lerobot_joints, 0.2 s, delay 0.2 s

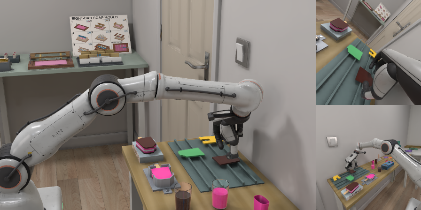R joints 6 47 51 8 101 -134, 756 72 917, 9 2 -100, -2 100 2, 33, tips 22 29 159, 22 103 161, 9 62 106, -14 57 94, -30 55 84. Torso joints 395. Base. Camera 247 -1126 1538, 21 92 -33, 98 -22 0
{"j1.pos": 5.6, "j2.pos": 47.3, "j3.pos": 50.8, "j4.pos": 7.8, "j5.pos": 100.7, "j6.pos": -134.4, "grip.pos": 24, "thumb_x.pos": 22.3, "thumb_y.pos": 28.8, "thumb_z.pos": 159.5, "index_x.pos": 22.3, "index_y.pos": 103.2, "index_z.pos": 160.8, "middle_x.pos": 8.7, "middle_y.pos": 62.1, "middle_z.pos": 105.8, "ring_x.pos": -13.8, "ring_y.pos": 57.0, "ring_z.pos": 94.0, "little_x.pos": -30.1, "little_y.pos": 55.1, "little_z.pos": 84.3, "t1.pos": 394.8, "forward.pos": 0.0, "left.pos": 0.0, "turn_left.pos": 0.0}

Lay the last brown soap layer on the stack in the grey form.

{"j1.pos": 5.2, "j2.pos": 51.6, "j3.pos": 43.9, "j4.pos": 4.8, "j5.pos": 106.4, "j6.pos": -138.0, "grip.pos": 24, "thumb_x.pos": 21.9, "thumb_y.pos": 29.0, "thumb_z.pos": 159.5, "index_x.pos": 22.0, "index_y.pos": 103.3, "index_z.pos": 160.8, "middle_x.pos": 8.7, "middle_y.pos": 62.2, "middle_z.pos": 105.9, "ring_x.pos": -13.8, "ring_y.pos": 57.0, "ring_z.pos": 94.1, "little_x.pos": -29.8, "little_y.pos": 55.2, "little_z.pos": 84.3, "t1.pos": 394.8, "forward.pos": -0.1, "left.pos": 0.0, "turn_left.pos": 0.0}
